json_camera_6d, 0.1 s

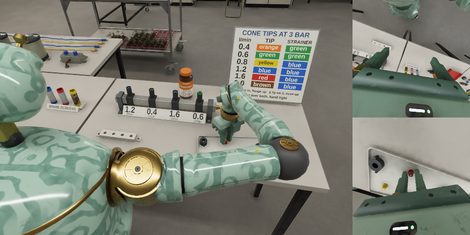R 189 83 875, 3 75 66, 87 -34 35, 19. L -471 -101 595, 3 74 67, -100 -1 6, 110. Base. Camera 674, -4 -75 -66
{"right": {"position": [0.189, 0.083, 0.875], "rotation": [-0.485, -0.568, 0.664, 0.874, -0.342, 0.345], "gripper": 0.019}, "left": {"position": [-0.471, -0.101, 0.595], "rotation": [-0.053, 0.670, -0.741, -0.998, -0.012, 0.060], "gripper": 0.110}, "base": [0.000, 0.000, 0.000]}

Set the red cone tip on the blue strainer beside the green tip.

{"right": {"position": [0.189, 0.084, 0.875], "rotation": [-0.483, -0.569, 0.665, 0.875, -0.341, 0.343], "gripper": 0.016}, "left": {"position": [-0.471, -0.101, 0.596], "rotation": [-0.053, 0.670, -0.741, -0.998, -0.012, 0.060], "gripper": 0.110}, "base": [0.000, 0.000, 0.000]}
